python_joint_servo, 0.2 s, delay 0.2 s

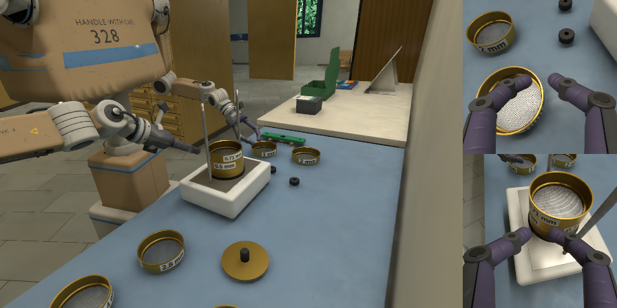R joints 7 41 -49 126 -25 -33 125, 294 -60 172, 41 71 -57, 88 -48 4, 18, tips 0 -18 146, 0 17 147. L joints -17 14 5 101 -33 -25 95, 392 251 74, 73 -34 -59, -48 -87 -9, 17, tips 0 17 146, 0 -17 146. Torso joints 597. Base. Camera 617 -617 461, -31 84 -44, 95 32 -6
right.servo_j([0.117, 0.723, -0.856, 2.202, -0.433, -0.581, 2.188])
right.gripper.move(0.018)
right.move_thumb(0.000, -0.018, 0.146)
right.move_index(0.000, 0.017, 0.147)
left.servo_j([-0.294, 0.238, 0.091, 1.770, -0.572, -0.430, 1.665])
left.gripper.move(0.017)
left.move_thumb(0.000, 0.017, 0.146)
left.move_index(0.000, -0.017, 0.146)
torso.move(0.597)
base.move(0.000, 0.000, 0.000)

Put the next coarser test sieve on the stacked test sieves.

right.servo_j([-0.164, 0.843, -0.780, 2.142, -0.058, -0.448, 2.047])
left.servo_j([-0.294, 0.237, 0.090, 1.768, -0.569, -0.430, 1.662])
